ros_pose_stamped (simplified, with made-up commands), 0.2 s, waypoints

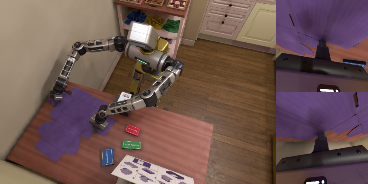R 624 -457 879, 58 -23 -78, 48 87 10, 0. L 630 -57 877, 51 -17 -84, 0 98 -20, 0. Base. Camera 800 427 2059, -42 -29 -86, -53 85 -3
right_pose: {position: {x: 0.6242, y: -0.4570, z: 0.8788}, orientation: {x: 0.251, y: 0.911, z: -0.037, w: 0.327}}
right_gripper: {position: 0.0000}
left_pose: {position: {x: 0.6299, y: -0.0572, z: 0.8771}, orientation: {x: -0.025, y: 0.959, z: -0.096, w: 0.264}}
left_gripper: {position: 0.0000}
base: {forward: 0.0000, left: 0.0000, turn_left: 0.000}

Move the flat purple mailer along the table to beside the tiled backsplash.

right_pose: {position: {x: 0.5823, y: -0.4741, z: 0.8682}, orientation: {x: 0.259, y: 0.920, z: -0.043, w: 0.292}}
left_pose: {position: {x: 0.6093, y: -0.0822, z: 0.8692}, orientation: {x: -0.011, y: 0.964, z: -0.106, w: 0.244}}
base: {forward: -0.0001, left: 0.0000, turn_left: 0.000}
